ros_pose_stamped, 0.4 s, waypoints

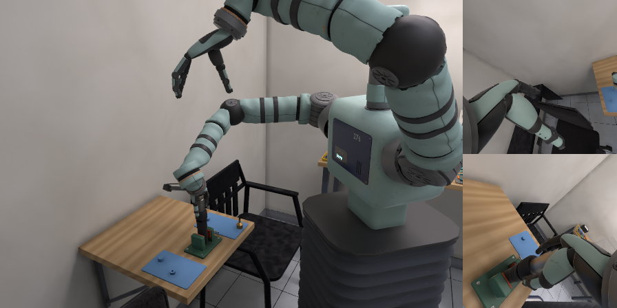R 479 -223 151, 0 0 -100, -47 -88 0, 46, tips 13 10 105, 20 68 105, 6 69 105. L 478 102 613, 0 0 -100, -100 0 0, 81, tips 13 10 103, 18 -89 104, 3 -90 105. Base. Camera 546 729 722, -17 -91 -36, -98 20 -3
right_pose: {position: {x: 0.4791, y: -0.2228, z: 0.1510}, orientation: {x: -0.971, y: 0.241, z: 0.000, w: 0.001}}
right_gripper: {position: 0.0463}
right_thumb: {thumb_x: 0.0130, thumb_y: 0.0096, thumb_z: 0.1048}
right_index: {index_x: 0.0195, index_y: 0.0685, index_z: 0.1053}
right_middle: {middle_x: 0.0057, middle_y: 0.0685, middle_z: 0.1049}
left_pose: {position: {x: 0.4780, y: 0.1024, z: 0.6126}, orientation: {x: -0.707, y: 0.707, z: -0.001, w: 0.000}}
left_gripper: {position: 0.0806}
left_thumb: {thumb_x: 0.0127, thumb_y: 0.0103, thumb_z: 0.1033}
left_index: {index_x: 0.0178, index_y: -0.0890, index_z: 0.1043}
left_middle: {middle_x: 0.0034, middle_y: -0.0895, middle_z: 0.1052}
base: {forward: 0.0000, left: 0.0000, turn_left: 0.000}

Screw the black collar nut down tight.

right_pose: {position: {x: 0.4796, y: -0.2236, z: 0.1495}, orientation: {x: -0.984, y: -0.176, z: -0.001, w: -0.002}}
right_gripper: {position: 0.0472}
right_thumb: {thumb_x: 0.0131, thumb_y: 0.0097, thumb_z: 0.1048}
right_index: {index_x: 0.0196, index_y: 0.0687, index_z: 0.1053}
right_middle: {middle_x: 0.0048, middle_y: 0.0686, middle_z: 0.1049}
left_pose: {position: {x: 0.4782, y: 0.1026, z: 0.6126}, orientation: {x: -0.707, y: 0.707, z: 0.000, w: 0.000}}
base: {forward: 0.0008, left: 0.0000, turn_left: 0.001}
